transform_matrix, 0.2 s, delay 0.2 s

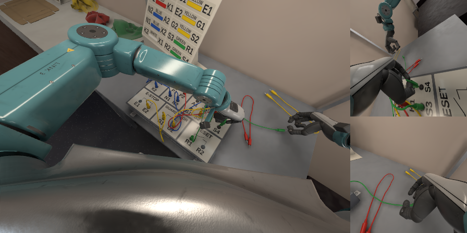R 365 -414 915, 12 48 -87, 89 -44 -12, 9, tips 18 30 106, 18 64 108, 7 43 74. L 335 -156 929, 7 -2 -100, -6 100 -2, 0, tips 17 -39 106, 18 -57 108, 6 -45 63. Base. Camera 125 9 1354, 44 6 -90, 14 -99 0
right matrix: 0.441 0.890 0.120 0.365 0.756 -0.440 0.484 -0.414 0.484 -0.123 -0.867 0.915; gripper: 0.009; thumb: 0.018 0.030 0.106; index: 0.018 0.064 0.108; middle: 0.007 0.043 0.074
left matrix: -0.996 -0.059 0.069 0.335 -0.060 0.998 -0.015 -0.156 -0.068 -0.019 -0.997 0.929; gripper: 0.000; thumb: 0.017 -0.039 0.106; index: 0.018 -0.057 0.108; middle: 0.006 -0.045 0.063
base: 0.000 0.000 0.000

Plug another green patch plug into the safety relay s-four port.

right matrix: 0.575 0.812 0.103 0.369 0.776 -0.581 0.247 -0.447 0.260 -0.062 -0.964 0.893; index: 0.017 0.064 0.108; middle: 0.007 0.044 0.074
left matrix: -0.996 -0.059 0.069 0.335 -0.060 0.998 -0.015 -0.156 -0.068 -0.019 -0.998 0.929; thumb: 0.019 -0.049 0.100; index: 0.020 -0.047 0.102
